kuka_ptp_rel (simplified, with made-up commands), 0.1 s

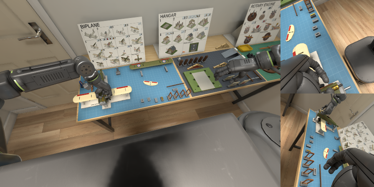R joints 72 114 -81 113 129 -66 -72, 301 -450 1045, 0 0 -100, 50 87 0, 50, tips 13 8 104, 20 70 105, 5 70 105, -8 34 55, -18 33 50. L joints 82 42 -101 107 94 -70 -12, 393 132 921, -31 42 -85, -10 88 47, 5, tips 15 -27 90, 15 -51 92, 5 -37 55, -9 -35 49, -18 -34 45. Torso joints 773. Base. Head -12 62. Camera 115 -15 1424, 46 -10 -88, -22 -98 0

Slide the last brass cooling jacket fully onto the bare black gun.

R: PTP_REL {A1 -0.03, A2 -0.01, A3 -0.16, A4 0.02, A5 -0.03, A6 0.16, A7 -0.09}
R: GRIP(50.3)
L: PTP_REL {A1 0.51, A2 -2.05, A3 -0.66, A4 -0.28, A5 0.23, A6 1.93, A7 1.03}
L: GRIP(6.4)
L: SET_index({index_x -0.2, index_y 1.2, index_z -1.0})
L: SET_middle({middle_x 0.0, middle_y 0.4, middle_z 1.4})
L: SET_ring({ring_x 0.0, ring_y 0.1, ring_z 1.9})
L: SET_little({little_x -0.5, little_y -0.2, little_z 1.4})
SET_torso({t1 1.0})
